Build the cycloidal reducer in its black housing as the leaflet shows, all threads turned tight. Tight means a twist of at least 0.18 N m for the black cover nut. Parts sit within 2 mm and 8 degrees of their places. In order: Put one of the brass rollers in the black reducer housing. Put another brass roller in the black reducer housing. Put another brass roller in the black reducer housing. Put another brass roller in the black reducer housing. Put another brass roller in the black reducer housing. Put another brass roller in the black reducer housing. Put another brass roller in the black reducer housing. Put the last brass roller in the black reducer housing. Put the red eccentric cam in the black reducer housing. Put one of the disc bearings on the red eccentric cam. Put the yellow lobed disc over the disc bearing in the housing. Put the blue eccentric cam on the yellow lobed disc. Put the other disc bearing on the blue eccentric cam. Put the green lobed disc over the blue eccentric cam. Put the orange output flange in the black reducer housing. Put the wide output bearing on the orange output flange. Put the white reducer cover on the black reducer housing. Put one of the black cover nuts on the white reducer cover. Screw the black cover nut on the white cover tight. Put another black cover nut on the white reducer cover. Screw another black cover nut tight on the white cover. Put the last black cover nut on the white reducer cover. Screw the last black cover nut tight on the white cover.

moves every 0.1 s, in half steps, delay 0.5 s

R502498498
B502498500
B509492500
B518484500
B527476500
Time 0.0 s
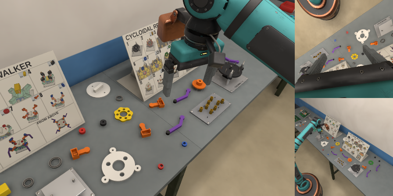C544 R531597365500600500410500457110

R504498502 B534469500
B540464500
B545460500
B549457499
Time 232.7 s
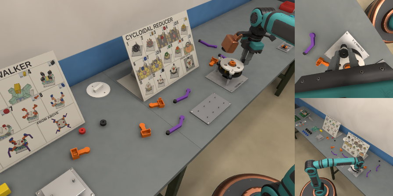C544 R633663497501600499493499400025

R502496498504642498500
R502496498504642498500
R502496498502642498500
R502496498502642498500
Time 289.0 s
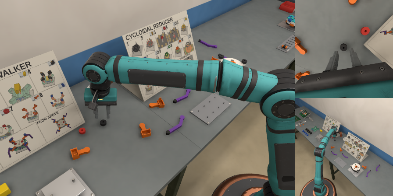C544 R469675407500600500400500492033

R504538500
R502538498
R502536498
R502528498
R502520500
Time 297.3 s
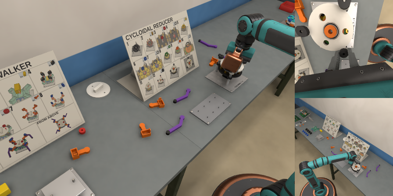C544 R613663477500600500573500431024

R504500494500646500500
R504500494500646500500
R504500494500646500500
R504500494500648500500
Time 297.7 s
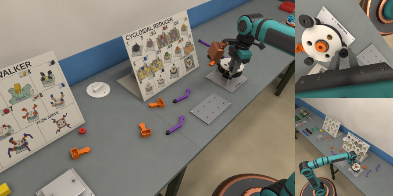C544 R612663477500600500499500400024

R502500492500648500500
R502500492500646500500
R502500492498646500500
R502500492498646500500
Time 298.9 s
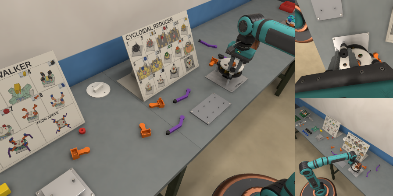C544 R613663477501600501447500585024

R498498496500638502500
R498498496500600502500
R498498496500556502500
hold
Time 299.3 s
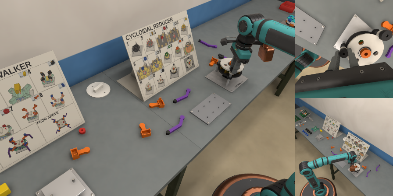C544 R613663477501600501526499597024

hold
hold
hold
R500498496498456500510
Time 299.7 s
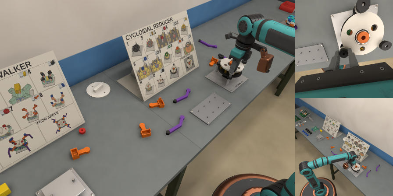C544 R613663477501600500577499564024

R500498496498412500508
R500498498498376500500
R500498498500362500500
R500498498500358500500
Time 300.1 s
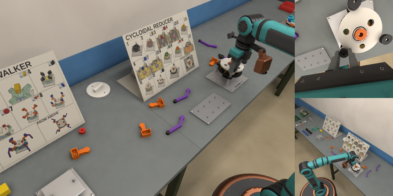C544 R613663477501600501579499561024

R500498498500358500500
R500498498500358500500
R500498498500358500500
R500498498500358500500
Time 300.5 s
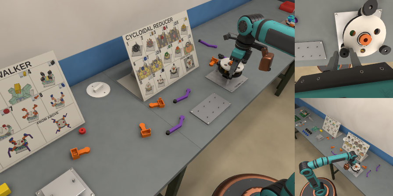C544 R613663476501600500542500591032

R502498498500358500500
R502498498500358502500
R502498498500358502500
R500496498500358502500
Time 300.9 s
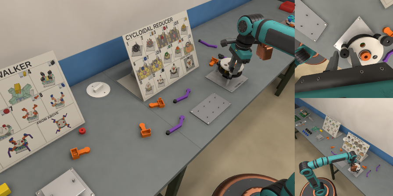C544 R613663476501600500464500593032

R500498498500358500500
R500498498500358500500
R500498498500358500500
R502498500500358500500
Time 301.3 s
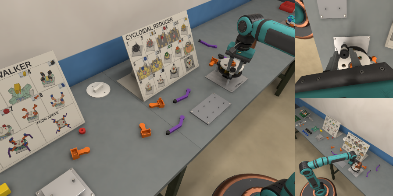C544 R613663476501600500408501538032

R502498500500358502500
R502498498500358502500
R500498498500358500500
R500496498500358500500
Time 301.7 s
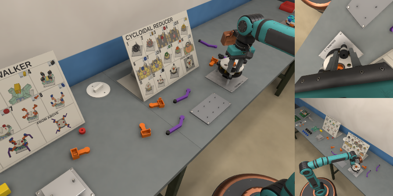C544 R613663476501600500408501460032

R500498498500358500500
R500498498498358500500
R502498498498358500500
R502498498500358500500
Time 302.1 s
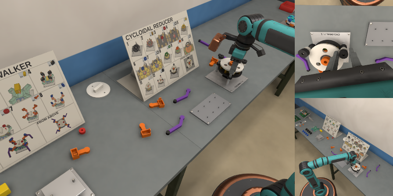C544 R613663476500600500466500406032

R502498500500366500500
R500498498500404500500
hold
R500498498500480500500
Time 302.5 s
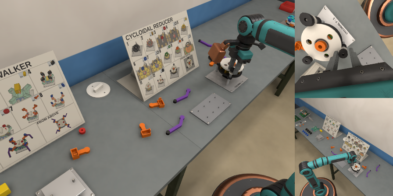C544 R613663476500600500553500415032

hold
hold
hold
hold
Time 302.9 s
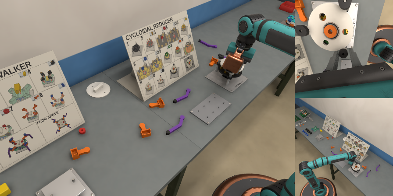C544 R613663476500600500592500461032

R500498498500546500468
R500498498500590500500
R500498498500626500500
R502498498500638500500
R502498498500642500500
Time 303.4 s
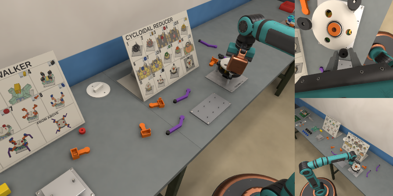C544 R613663476500600500593500463032

R504498496500644500500
R504498496500644500500
R504498496500642500500
R504498494500642500500
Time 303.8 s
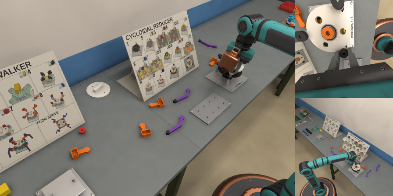C544 R612663477500600500558500418025

R504498494500642500500
R504496494500644500500
R504496494500644500500
R504496492500644500500
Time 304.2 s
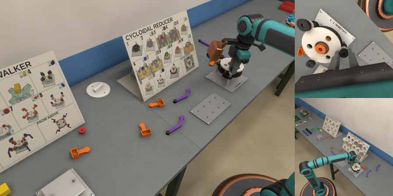C544 R612663477500600500481500402025

R502496492500642500500
R502496492498642500500
R502496492498642500500
R502496492498644500500
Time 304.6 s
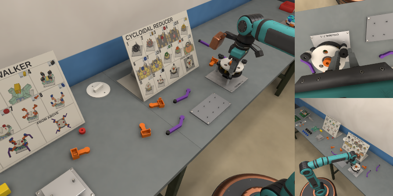C544 R613663477500600501422500438025

R500496492498644500500
R500496492498642500500
R500496492498642502500
R498496494500642502500
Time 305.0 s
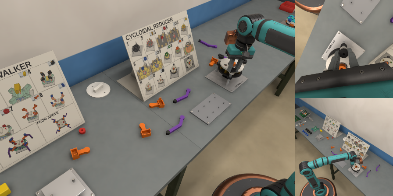C544 R613663477500600501403500523025

R498496494500644502500
R498496494500644500500
R498496494500642500500
R498496496500642500500
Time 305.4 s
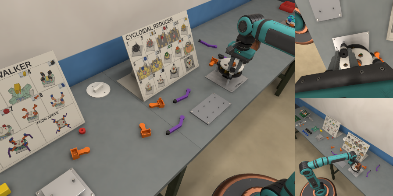C544 R613663477501600501441500581024

R498496496500634502500
R498496496500598502500
R498496496500556502500
hold
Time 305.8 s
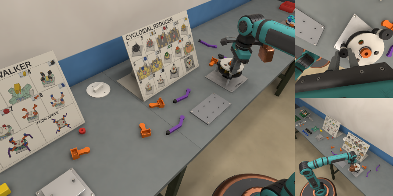C544 R613663477501600500528499596024

hold
hold
hold
R498496498500454500510
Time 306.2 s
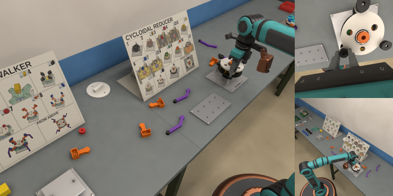C544 R613663477501600500578499563024

R498496498500408500508
R500496498500372500500
R500498498498362500500
R502498498500358500500
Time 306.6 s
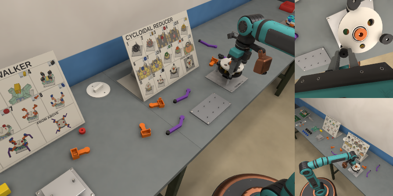C544 R613663477501600500580499561024

R500498498500358500500
R500498498500358500500
R500498498500358500500
R500498498500358500500
